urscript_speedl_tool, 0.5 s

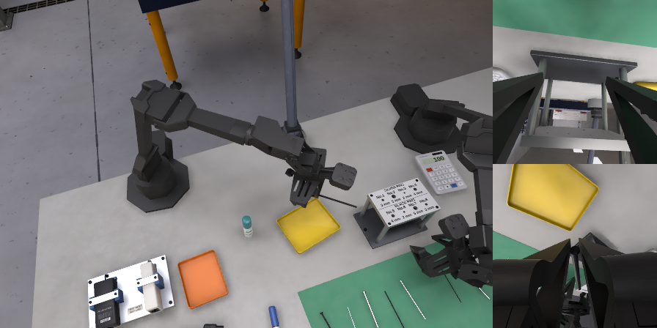R 133 740 419, 33 94 0, 41 -14 90, 9. L 407 840 320, -24 71 66, -93 3 -36, 66. Camera 905, -6 82 58, 100 7 0

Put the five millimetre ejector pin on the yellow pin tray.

speedl(in_tool([0.077, -0.030, 0.037, 0.07, 0.24, -0.68]), a=5) # right
rq_move(255) # right
speedl(in_tool([0.000, 0.000, 0.000, 0.00, 0.00, 0.00]), a=5) # left
rq_move(0) # left
